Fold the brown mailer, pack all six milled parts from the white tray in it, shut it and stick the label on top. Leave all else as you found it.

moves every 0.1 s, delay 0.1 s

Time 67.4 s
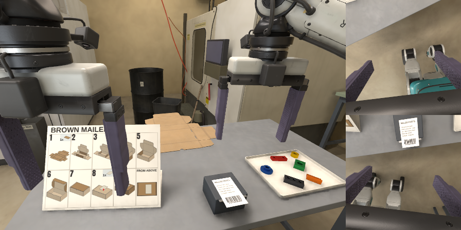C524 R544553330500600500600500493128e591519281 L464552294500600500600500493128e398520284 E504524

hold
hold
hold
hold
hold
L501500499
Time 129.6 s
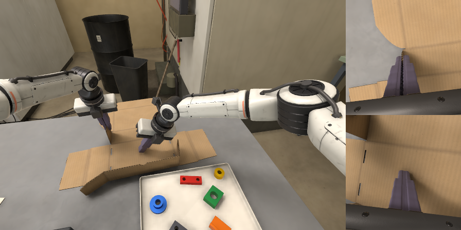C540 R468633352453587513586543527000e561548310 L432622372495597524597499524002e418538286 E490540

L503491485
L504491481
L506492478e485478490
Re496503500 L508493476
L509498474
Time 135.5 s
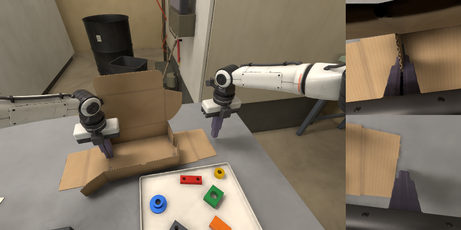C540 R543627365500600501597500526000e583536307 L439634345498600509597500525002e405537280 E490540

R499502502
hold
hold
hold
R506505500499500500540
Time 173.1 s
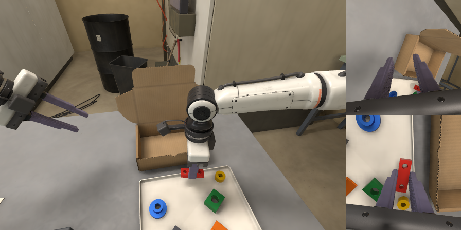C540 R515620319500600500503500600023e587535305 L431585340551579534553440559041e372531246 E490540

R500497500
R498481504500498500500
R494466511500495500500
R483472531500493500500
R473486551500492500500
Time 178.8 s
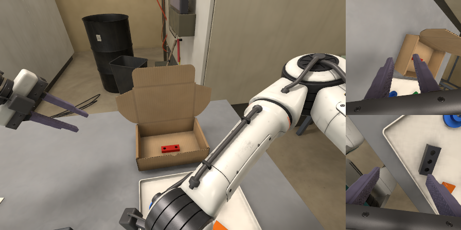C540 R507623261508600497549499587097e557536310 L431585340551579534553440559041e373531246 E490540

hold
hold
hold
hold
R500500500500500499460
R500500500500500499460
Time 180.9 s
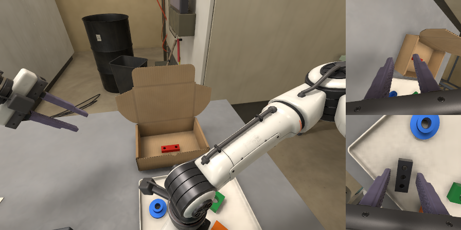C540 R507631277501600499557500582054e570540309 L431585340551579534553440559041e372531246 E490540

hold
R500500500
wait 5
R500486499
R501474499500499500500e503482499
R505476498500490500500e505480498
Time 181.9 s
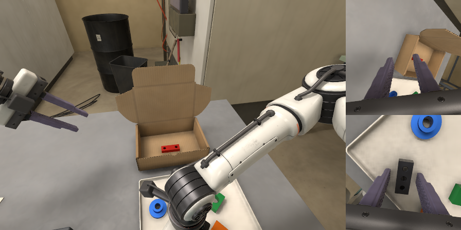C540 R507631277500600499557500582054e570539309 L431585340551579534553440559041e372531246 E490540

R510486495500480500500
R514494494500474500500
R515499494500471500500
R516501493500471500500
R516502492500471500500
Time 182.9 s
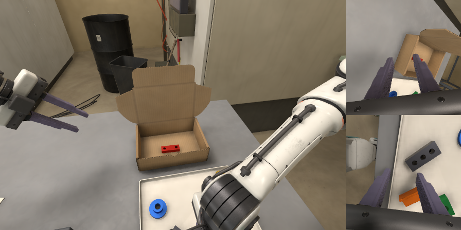C540 R519629272500600500478500598054e579534307 L431585340551579534553440559041e372531246 E490540

hold
hold
hold
R499487500
R499475501500502500500
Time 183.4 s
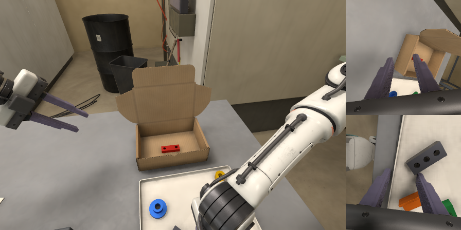C540 R519632271501600500478500598054e578537308 L431585340551579534553440559041e372531246 E490540

R495477502500510500500
R491485504500519500500
R488493505500525500500
R486499506500528500500
R486502505500529500500e488503503
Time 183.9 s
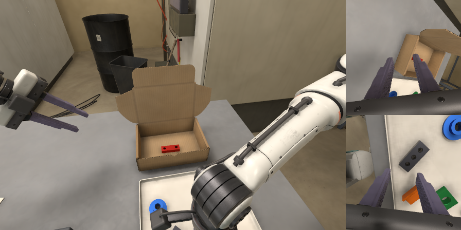C540 R515624273501600500508500600054e578532307 L431585340551579534553440559041e372531246 E490540

R486503506500529500500
R487507506500528500500
R489512505500525500500
R493519503500515500500
R497522501
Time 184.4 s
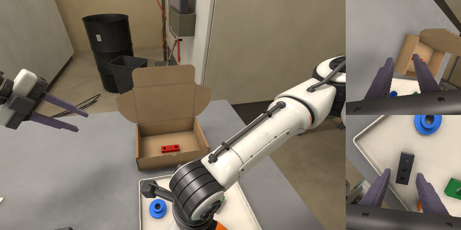C540 R508628276501600500555500584054e572536309 L431585340551579534553440559041e372531246 E490540

R500515500
R500505500
hold
hold
R500488500500500501494
R501478500
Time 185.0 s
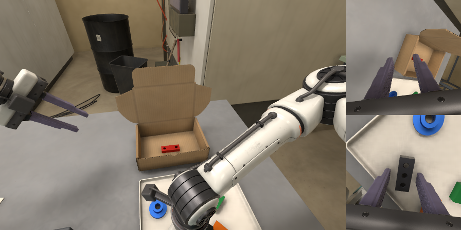C540 R508633276501600500556500583054e571541309 L431585340551579534553440559041e372531246 E490540

R502485499500498500500
R504499498500496499504
R503512499
R502519500e497509501
R501514500
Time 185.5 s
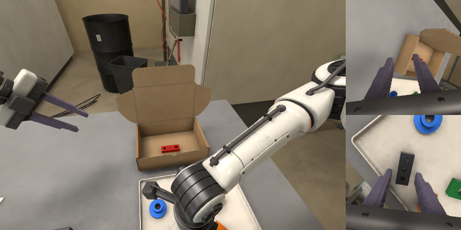C540 R509629276501600500553500585048e572539309 L431585340551579534553440559041e372531246 E490540

R500505500
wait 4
R500500500500500500460
R500500500500500500460
R500500500500500500460
hold
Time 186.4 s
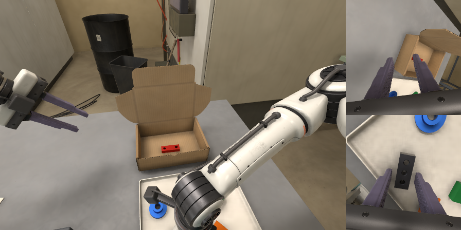C540 R510633276501600500553500585046e572540309 L431585340551579534553440559041e372531246 E490540

R500500500500500500465
hold
R500493500
R499481500
R499472500
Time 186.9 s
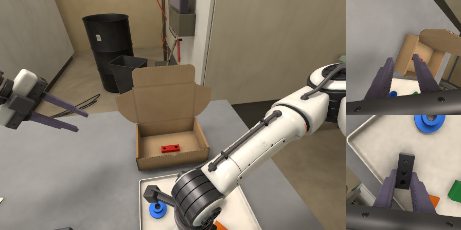C540 R509631276501600500553500585028e572539309 L431585340551579534553440559041e372531246 E490540

R500469500
R501475500
R500488500
hold
hold
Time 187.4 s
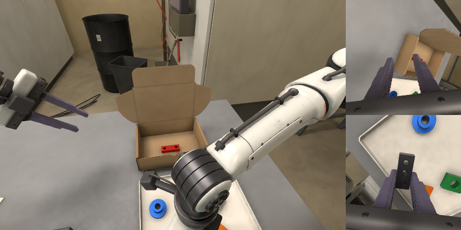C540 R509619276501600500553500585028e574532308 L431585340551579534553440559041e372531246 E490540

hold
R494491515500499500500
R487482532500497500500
R480481548500496500500e501488499
R476485558501495501500e494493500
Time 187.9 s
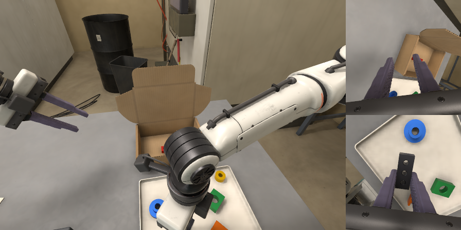C540 R506615285501600499551500586028e575530308 L431585340551579534553440559041e372531246 E490540

R474487563501495500500e487498502
R473489565501495500500e479501503
R473492565501495500500e475502503
R473495565501495501500e469506503
R474498565502496501500e463508502
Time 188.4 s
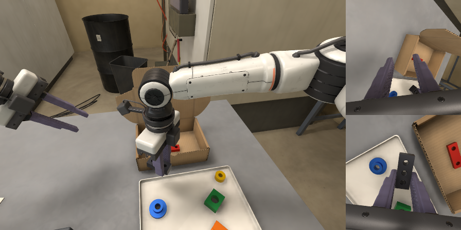C540 R492609319501600498542501591028e566529309 L431585340551579534553440559041e372531246 E490540

R475503561502497501500e459510500
R481519546502497500500
R488536529
R495546514
R499546505
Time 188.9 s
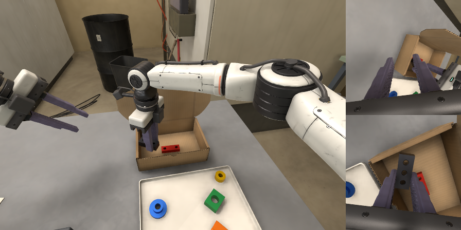C540 R482619343501600499538501593028e547538309 L431585340551579534553440559041e373531246 E490540

R500538500
R500526499
R499513500
hold
hold
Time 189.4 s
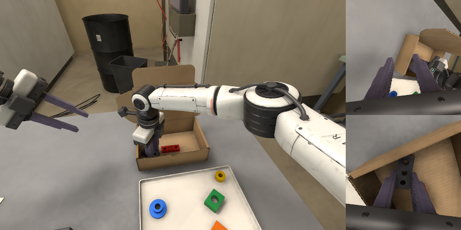C540 R482633344501600500538500593028e544548308 L431585340551579534553440559041e372531246 E490540

R500500499500500501515
R500500499500500501511
R500500500500500500500
hold
hold
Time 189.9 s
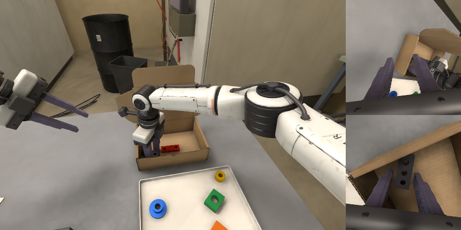C540 R482633344500600500538500593039e545548308 L431585340551579534553440559041e372531246 E490540

hold
R500499499e498496501
R500485500e500488502
R500467500e506480502
R502450497e510473503 Le500499500
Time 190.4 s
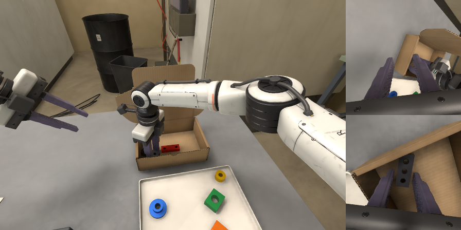C540 R482628344500600500538500593039e545545308 L431585340551579534553440559041e373531246 E490540

R507443492500501500500e515469503
R518458477499504500500e532471502
R529480461499506500500
R537494450499508499500
R540498445499509499500
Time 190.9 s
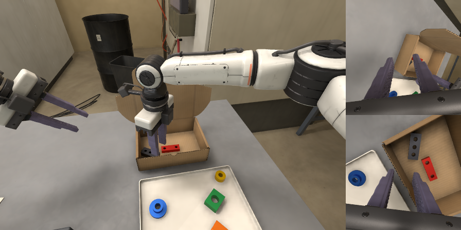C540 R491608332500600501544499590039e559531309 L431585340551579534553440559041e372531246 E490540

R542501443499509500500e549491492
R543503443498508500500
R543505443498508499500
R542506443498509499500
R542508443499509499500
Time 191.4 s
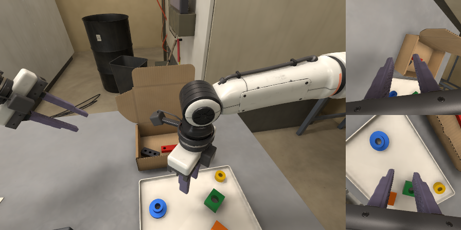C540 R513609301500600501557499582039e585527305 L431585340552579534553440559041e372531246 E490540

R542511443499509499500e533503486
R534518454498507499500e523507489
R520528471498504500500
R509526486
R503513495499501499500
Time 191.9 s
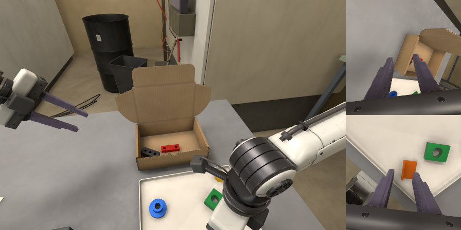C540 R530619279500600500567500575039e599531299 L431585340551579534553440559041e372531246 E490540

hold
R500500500
R500500500500500500492
R500506501496499496500
R501514502490497489500
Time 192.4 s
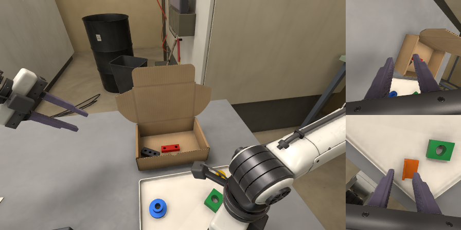C540 R530621278501600499567500574039e599533299 L431585340551579534553440559041e372530246 E490540

R500521501490497489500
R500524500495498494500
R501519499
hold
R500502501
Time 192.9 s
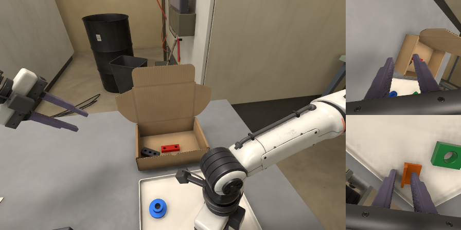C540 R530631279514598488564500577031e589538304 L431585340551579534553440559041e372530246 E490540

hold
R500500500500500500469
hold
hold
hold
hold
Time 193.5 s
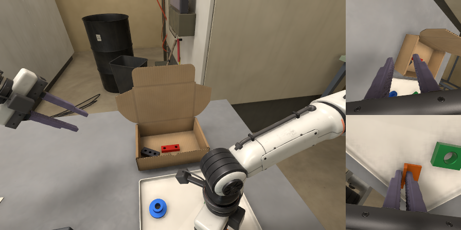C540 R530631279514598489564500577005e589539304 L431585340551579534553440559041e373531246 E490540

hold
hold
R500493500
R500482500
R500474500e504481498
R500472500
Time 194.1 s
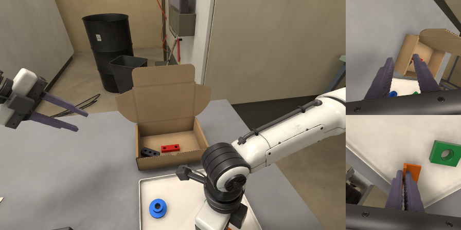C540 R530626279513598489564500577005e590537304 L431585340551579534553440559041e372531246 E490540

R500479500
R500490500
hold
hold
R499499502
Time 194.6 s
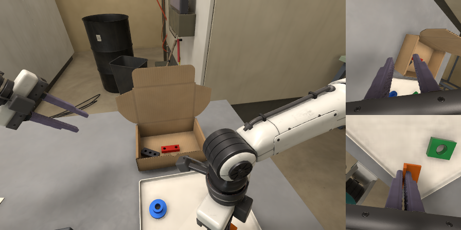C540 R530619279514598489564500577005e591531303 L431585340551579534553440559041e372531246 E490540

R496492514500502500500
R493484530500503500500
R490482547500504500500
R486485559500505500500
R485488565501505500500e485494505
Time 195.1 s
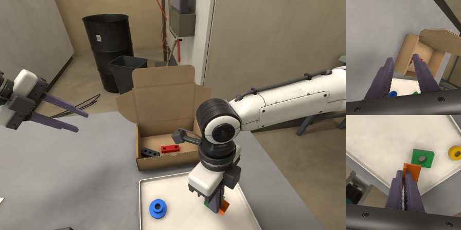C540 R526613294513598487568500573005e591529303 L431585340551579534553440559041e372531246 E490540

R485489566501505500500
R485491566501505500500
R485495565501505500500
R485499565502504500500e463504510
R485503562502503499500e458505508
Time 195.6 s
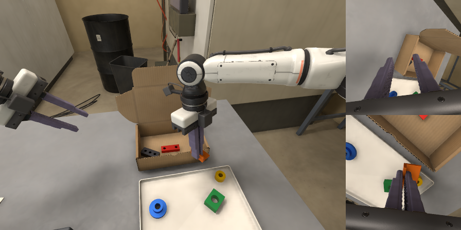C540 R518608330511598485575502566005e579529307 L431585340551579534553440559041e372531246 E490540

R489519547502502499500
R493536530502501500500
R497544515
R499544505
R500536500
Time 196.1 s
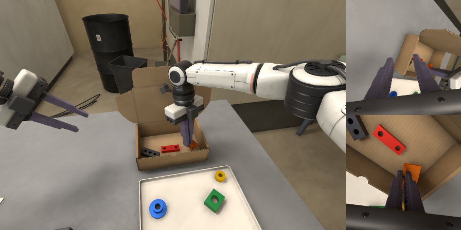C540 R514622348511598485577501564005e562538310 L431585340551579534553440559041e372531246 E490540

R500525499
R500512500
R500504500
hold
hold
R500500500500500500540
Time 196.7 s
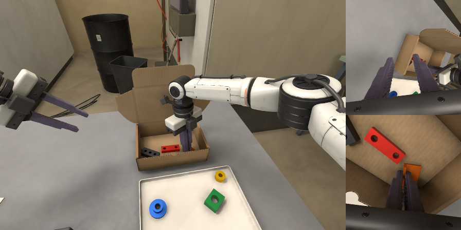C540 R514631348511598486577500564005e561545310 L431585340551579534553440559041e372531246 E490540

R500500500500500500540
R500500500500500500540
R500500500500500500540
R500500500500500500540
R500500500500500500522
hold
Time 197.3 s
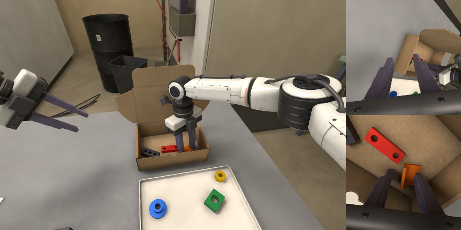C540 R514631348511598486577500564047e561545310 L431585340551579534553440559041e372531246 E490540

hold
R500498500
R500484500e501488501
R500467499500501500500e505479501
R502452494502505499500e512471500
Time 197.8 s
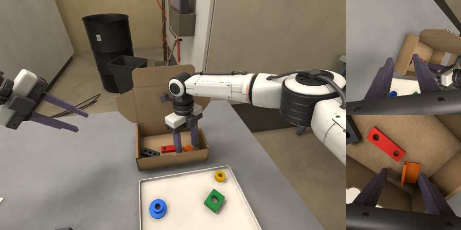C540 R514627348511598487577500564066e561543310 L431585340551579534553440559041e372531246 E490540

R505445488504511498500e521467497
R510460477508520496500e529469494
R514481466512529495500e533475492
R516495458514536495500e531481491
R517497455516539497500e527482490
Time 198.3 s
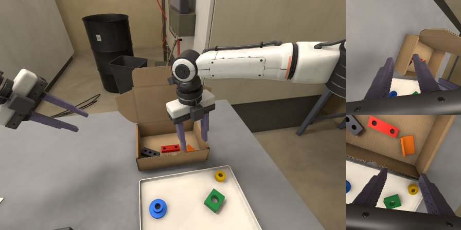C540 R519607336514599498594487533066e574527307 L431585340551579534553440559041e372531246 E490540

R518500454517540498500e523483490
R518502455517539500500e517485491
R518506456517538502500
R517511457517536503500
R515518462515532503500
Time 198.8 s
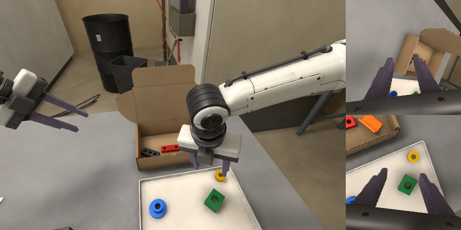C540 R528608312520596518590489458066e585518303 L431585340551579534553440559041e372531246 E490540

R510528474510522503500
R506530486505512502500
R502518493502505501500
R500505498500502500500
hold
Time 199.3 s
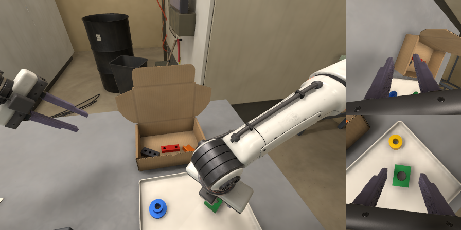C540 R532619302523594526575500433066e581524305 L431585340551579534553440559041e372531246 E490540

R500500500
R500505500
R501517501
R501526501
R501527501e500522504
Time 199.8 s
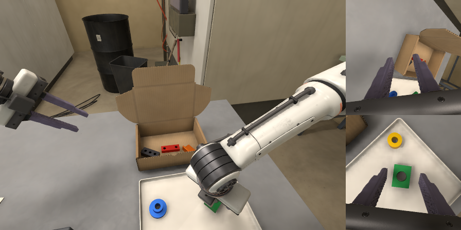C540 R532624302523594525574499433066e581526306 L431585340551579534553440559041e372531246 E490540

R501522501e501524502
R501512501
hold
hold
hold
R500500500500500500460
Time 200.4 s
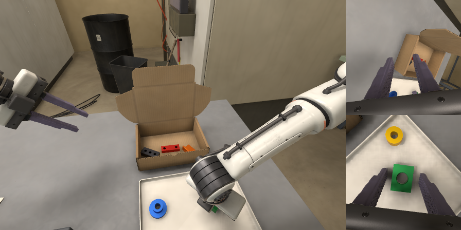C540 R533632303523594525574499433066e581535307 L431585340551579534553440559041e372531246 E490540

R500500500500500500460
R500500500500500500460
hold
R500500500500500500460
R500500499500500500490
R500495500500500500490
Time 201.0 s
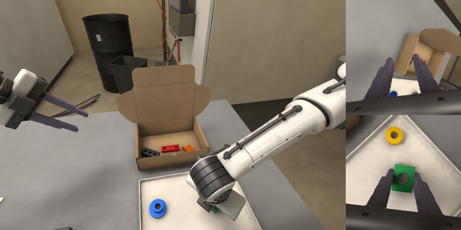C540 R533632303523594525574499433040e581535307 L431585340551579534553440559041e372531246 E490540

R500484500500500500490
R500473500
R500469500
R500473501
R500485500
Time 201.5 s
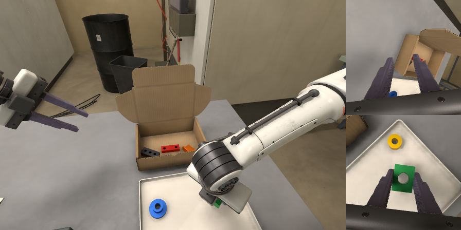C540 R533620303523594525574500433040e583529306 L431585340551579534553440559041e372531246 E490540

hold
hold
hold
hold
R495488513499491501500
R489476528498482501500e513482492
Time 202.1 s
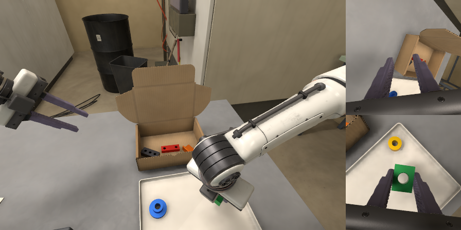C540 R533618303523594525576499434040e584527305 L431585340551579534553440559041e372531246 E490540

R484475544498474501500e514483491
R479480555499470501500e511491494
R477487562500472501500e504497498
R476493564501476501500e494502503
R476497565501479500500e486506507
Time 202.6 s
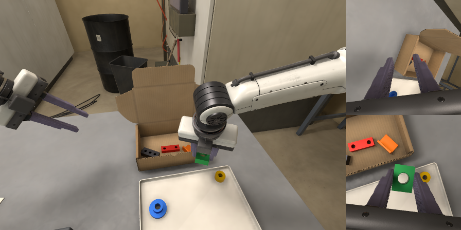C540 R522608330508595529597499477040e589521302 L431585340551579534553440559041e372531246 E490540

R476500565502481500500e480509509
R476502564503482501500e477513510
R477506560503483501500e474514510
R483522543503487500500
R491539524503493500500
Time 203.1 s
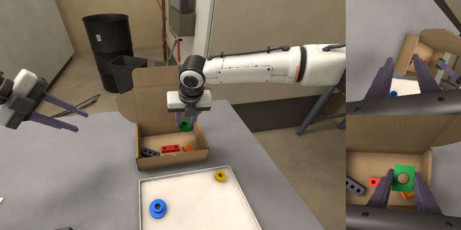C540 R510609364497595532600500510040e578527307 L431585340551579534553440559041e372531246 E490540

R496546509502497500500
R499544502
R499535498e493517502
R500524498e495510501
R500512499
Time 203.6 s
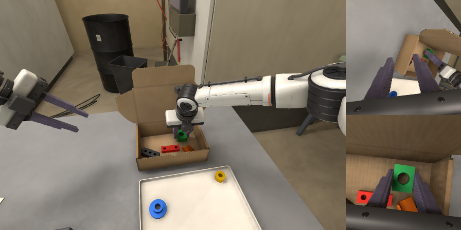C540 R509630368496594534599499514040e572539309 L431585340551579534553440559041e372531246 E490540

hold
hold
hold
R500500499500500500514
hold
hold
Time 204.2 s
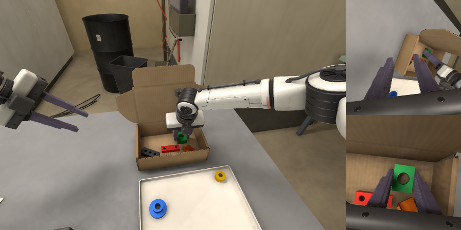C540 R509632367495594534599500514039e571540309 L431585340551579534553440559041e372531246 E490540

hold
hold
hold
hold
hold
R500492501
